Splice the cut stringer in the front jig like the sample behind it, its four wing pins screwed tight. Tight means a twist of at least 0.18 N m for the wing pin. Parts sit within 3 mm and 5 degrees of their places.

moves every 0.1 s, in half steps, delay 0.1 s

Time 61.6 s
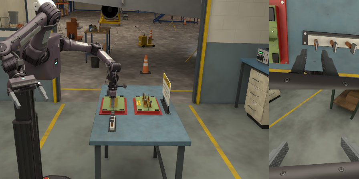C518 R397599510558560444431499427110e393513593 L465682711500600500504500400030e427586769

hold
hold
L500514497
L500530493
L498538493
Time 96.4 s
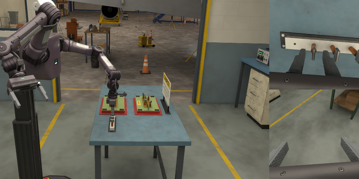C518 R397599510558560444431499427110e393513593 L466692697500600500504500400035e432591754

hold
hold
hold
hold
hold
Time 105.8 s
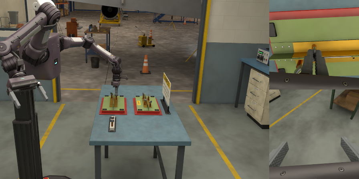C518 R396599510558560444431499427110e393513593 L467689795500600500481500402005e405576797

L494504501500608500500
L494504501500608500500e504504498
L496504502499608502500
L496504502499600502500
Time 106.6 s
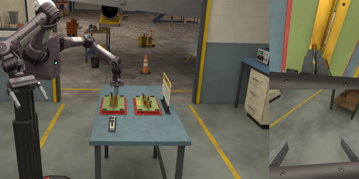C518 R397599510558560444431499427110e393513593 L467689795500600500401500483005e406575797

L496504502500500500530
hold
hold
hold
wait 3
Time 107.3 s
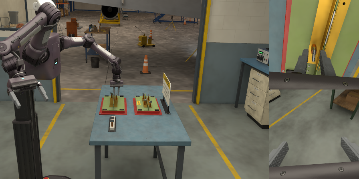C518 R397599510558560444431499427110e393513593 L467689795500600500401500483030e406575796

hold
L497496498500476500500
L498498499500434500500
L499500502500406500500
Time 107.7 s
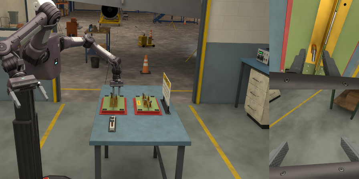C518 R396599510558560444431499427110e393513593 L467689795500600500405500468035e406576797

L497500500500398500500
L497498500500396500500
L497498500500394500500
L497498500500396500500
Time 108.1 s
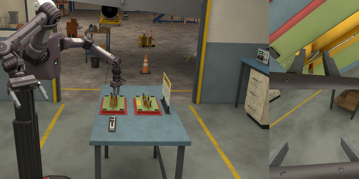C518 R397599510558560444431499427110e393513593 L467689795500600500447499416035e404579798

L497498500502396501500
L498498499502396501500
L498500499500396500500
L497500500500396500500
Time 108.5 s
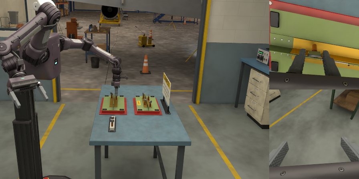C518 R397599510558560444431499427110e393513593 L467689795499600500524500403035e403582798

L497498500500396500500e501508498
L497498500500396500500
L498498499500396500500
L497500500502396501500
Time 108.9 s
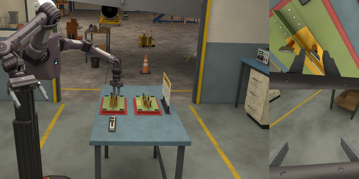C518 R397599510558560444431499427110e393513593 L467689795500600499587500450035e401585799

L498498499502396501500
L498498499500396500500
L498498499500396500500
L497500500500396500500e502508497
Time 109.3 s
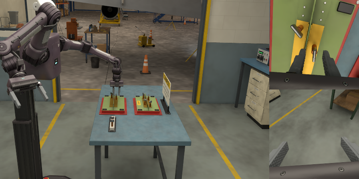C518 R397599510558560444431499427110e393513593 L467689795500600499596500528035e400588799

L498500499500396500500
L498498499502396501500
L498498499502396501500
L497498500500396500500
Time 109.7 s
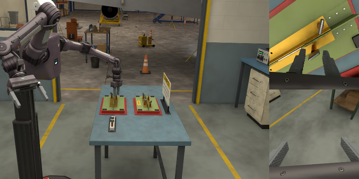C518 R397599510558560444431499427110e393513593 L467689795500600500547500588035e400590799

L497498500500396500500
L497498500500394500500
L498500499500396500500e504508495
L497500500500396500500
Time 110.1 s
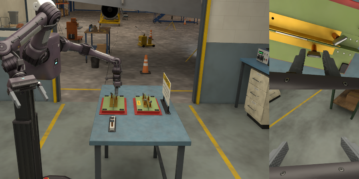C518 R397599510558560444431499427110e393513593 L467689795500600500468500595035e399593798

L498498499500396500500
L496498499500420500500
L498498499500462500500
hold
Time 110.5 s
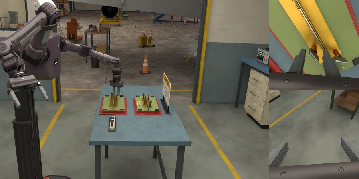C518 R397599510558560444431499427110e393513593 L467689795500600499413500550035e398594798

L498498499
hold
L497498500500500500471
hold
hold
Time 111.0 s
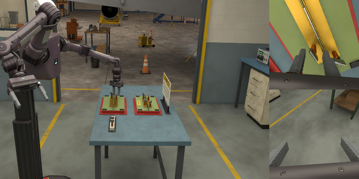C518 R397599510558560444431499427110e393513593 L467689795499600499411500546035e398595798

hold
hold
hold
L497498500501524498500
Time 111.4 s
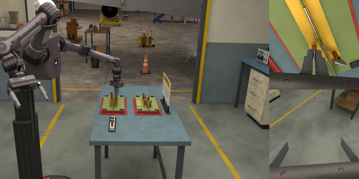C518 R397599510558560444431499427110e393513593 L467689794499600499411500546005e398595798

L497498500501566498500
L497498500500594500500
L497498500500604500500e511486498
L497498500500604500500
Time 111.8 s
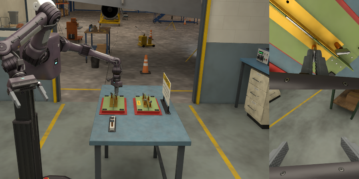C518 R397599510558560444431499427110e393513593 L467689794500600500447500585005e398594798

L497498500500604500500
L497498500500604500500
L497498500500604500500
L497498500500604500500
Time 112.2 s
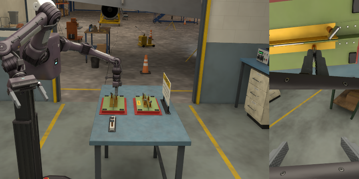C518 R397599510558560444431499427110e393513593 L467689795500600500524500597005e399591799

L497498500498606499500
L497498500498606499500e508482499
L497498500500604500500
L498498499500604500500
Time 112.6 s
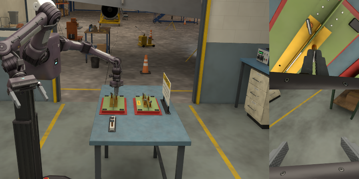C518 R397599510558560444431499427110e393513593 L467689795500600500587501549005e400588799

L498498499500604500500
L496498499498604499500
L496498499498604499500
L496498499500604500500
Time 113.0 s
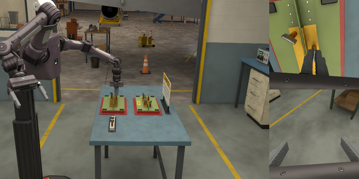C518 R397599510558560444431499427110e393513593 L467689795500600500596500471005e401586799

L496498499500604500500
L496498499500604500500e512484494
L496498499500604500500
L496498499500604500500
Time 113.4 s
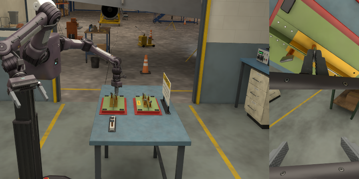C518 R397599510558560444431499427110e393513593 L467689795500600500546500411005e402583798

L496498499500606500500
L496498499500606500500
L496498499498604499500
L496498499498604499500
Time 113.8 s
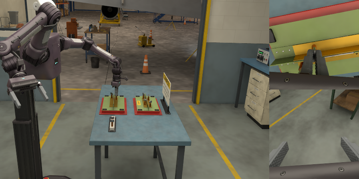C518 R397599510558560444431499427110e393513593 L467689795500600500467500405005e404580798

L496498499500604500500
L496498499500604500500e514482491
L497498500500604500500
L497498500500580500500
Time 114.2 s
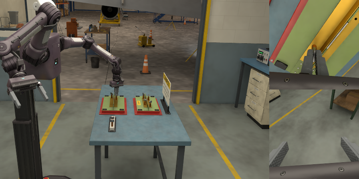C518 R397599510558560444431499427110e393513593 L467689794500600500409500458005e405577797

L497498500500538500500
hold
hold
L497498500500500500530
hold
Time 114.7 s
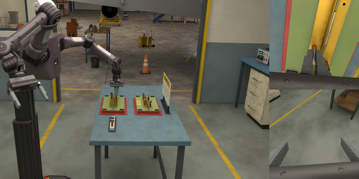C518 R397599510558560444431499427110e393513593 L467689794500600500401500483005e406576797

hold
hold
hold
hold
L498498499500492500500
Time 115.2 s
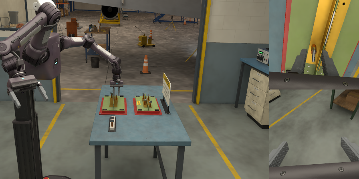C518 R397599510558560444431499427110e393513593 L467689795500600500401500483035e406576797

L498498499500456500500
L497498500500416500500
L494498501500398500500
L497498500500396500500
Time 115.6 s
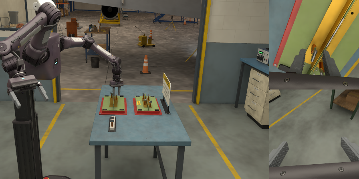C518 R397599510558560444431499427110e393513593 L467689794500600500413500451035e405577797

L497500500500396500500
L499500502502396501500
L498498499500396500500
L498498499500396500500e501508498
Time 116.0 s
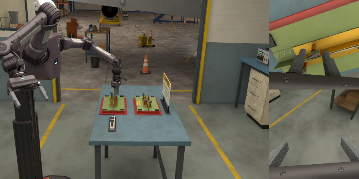C518 R396599510558560444431499427110e393513593 L467689795500600500474500403035e403581798

L497498500500396500500
L498498499500396500500
L496500499502396501500
L497498500502396501500
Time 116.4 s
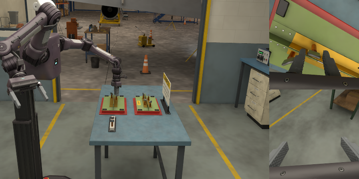C518 R397599510558560444431499427110e393513593 L467689794500600499552500414035e402583798

L497498500500396500500
L497498500500396500500
L497498500500396500500
L498498499500396500500e502508497
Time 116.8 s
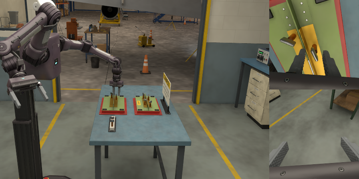C518 R397599510558560444431499427110e393513593 L467689795500600500599500488035e401587799

L498500499500396500500
L498500499502396501500
L497500500502394501500
L498498499500396500500
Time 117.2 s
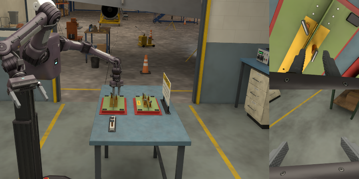C518 R397599510558560444431499427110e393513593 L467689795499600500584501555035e400588799

L497498500500396500500
L497498500500396500500
L497498500500396500500e502506497
L497498500500396500500
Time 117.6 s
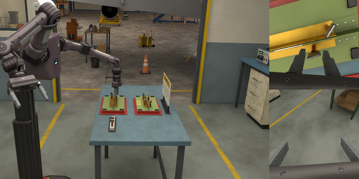C518 R397599510558560444431499427110e393513593 L467689795500600500518500598035e399591799

L498498499500396500500
L498500499500396500500
L498498499500396500500
L497498500502402501500
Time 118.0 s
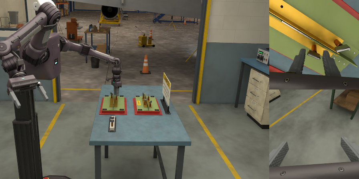C518 R397599510558560444431499427110e393513593 L467689794500600500442500581035e398593798

L497498500500440500500
L498500499500480500500
hold
hold
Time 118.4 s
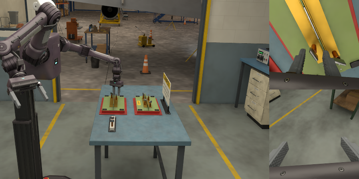C518 R397599510558560444431499427110e393513593 L467689795500600500411500546035e398595798

L497498500500502500471
hold
hold
hold
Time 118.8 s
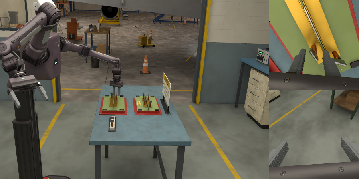C518 R397599510558560444431499427110e393513593 L467689795499600500411499546031e398595798

hold
hold
L497498500500506500500
L497498500498544499500
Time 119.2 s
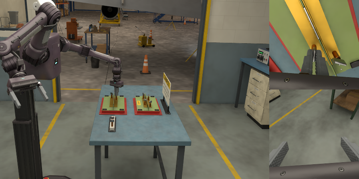C518 R397599510558560444431499427110e393513593 L467689795499600500412500547005e398595798

L497498500498584499500e507486500
L497498500500602500500
L497498500500604500500
L497498500500604500500
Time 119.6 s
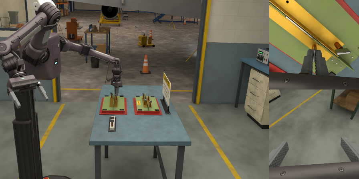C518 R397599510558560444431499427110e393513593 L467689795500600499448500585005e399593798

L497498500500604500500
L497498500500604500500
L497498500498604499500
L497498500498604499500e508484499
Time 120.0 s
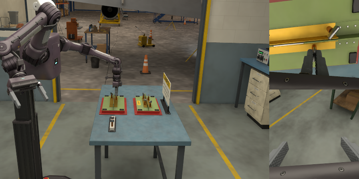C518 R397599510558560444431499427110e393513593 L467689795499600500535501594005e400590798

L497498500501604498500
L497498500501604498500
L497498500498604499500
L497498500498604499500
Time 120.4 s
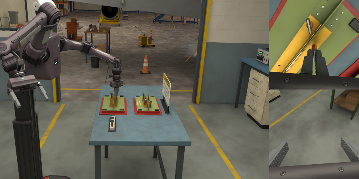C518 R397599510558560444431499427110e393513593 L467689795500600500587500549005e400588799

L497498500500604500500
L497498500500606500500
L497498500500606500500
L497498500500604500500e511486496
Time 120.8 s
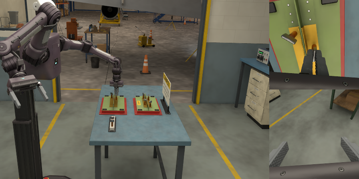C518 R397599510558560444431499427110e393513593 L467690795500600500592500462005e402586798

L497496500498604499500
L496496499498604499500
L496496499500604500500
L496496499500604500500
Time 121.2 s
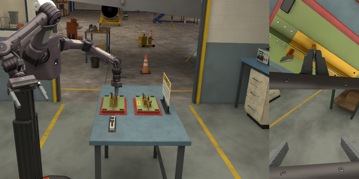C518 R397599510558560444431499427110e393514593 L467690795500600499546500411005e402583799

L496496499500604500500e513482492
L497496500500604500500
L497496500500606500500
L497496500498604499500
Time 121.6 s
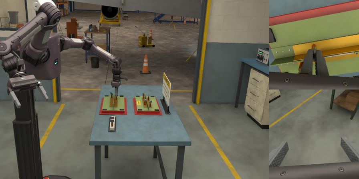C518 R397599510558560444431499427110e393513593 L467690795499600500468500405005e404580798

L497496500498604499500
L497496500500606500500
L497496500500598500500
L497496500500560500500
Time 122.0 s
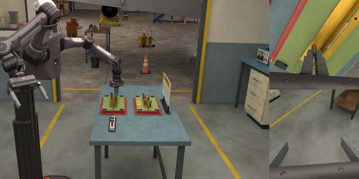C518 R397599510558560444431499427110e393513593 L467690795500600500409499458005e405577797

hold
L497496500500502500500
hold
L497496500500500500530
hold
